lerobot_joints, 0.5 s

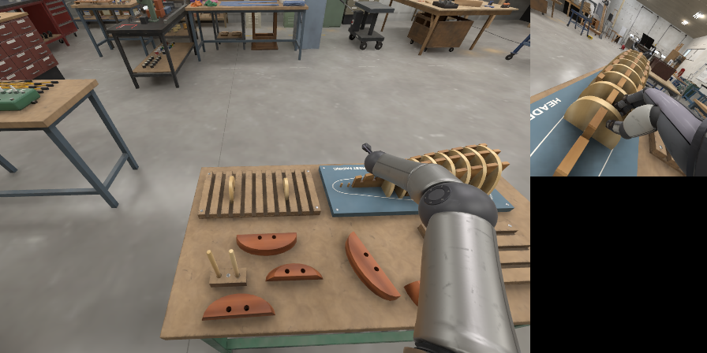R joints 102 33 26 51 -104 -54 132, 642 -468 96, 35 -20 -91, -2 -98 21, 7, tips 12 30 104, 20 50 105, 5 50 104, -8 36 47. Torso joints 833. Base. Camera 131 -5 647, 69 -2 -72, -3 -100 0
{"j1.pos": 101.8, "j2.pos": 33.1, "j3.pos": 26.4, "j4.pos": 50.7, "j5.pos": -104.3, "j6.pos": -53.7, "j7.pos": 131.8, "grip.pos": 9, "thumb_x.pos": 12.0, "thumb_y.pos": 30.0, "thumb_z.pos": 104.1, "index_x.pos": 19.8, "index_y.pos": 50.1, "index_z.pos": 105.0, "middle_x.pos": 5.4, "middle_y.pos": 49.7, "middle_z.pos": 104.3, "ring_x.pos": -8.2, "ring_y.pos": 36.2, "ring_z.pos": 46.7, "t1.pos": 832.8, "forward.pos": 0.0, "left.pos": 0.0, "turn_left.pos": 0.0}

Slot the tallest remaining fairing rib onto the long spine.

{"j1.pos": 101.8, "j2.pos": 33.1, "j3.pos": 26.4, "j4.pos": 50.8, "j5.pos": -104.4, "j6.pos": -53.7, "j7.pos": 131.9, "grip.pos": 22, "thumb_x.pos": 12.0, "thumb_y.pos": 25.4, "thumb_z.pos": 104.3, "index_x.pos": 20.1, "index_y.pos": 56.3, "index_z.pos": 105.3, "middle_x.pos": 5.3, "middle_y.pos": 55.6, "middle_z.pos": 104.7, "ring_x.pos": -8.2, "ring_y.pos": 36.2, "ring_z.pos": 46.6, "t1.pos": 832.8, "forward.pos": 0.0, "left.pos": 0.2, "turn_left.pos": 0.0}
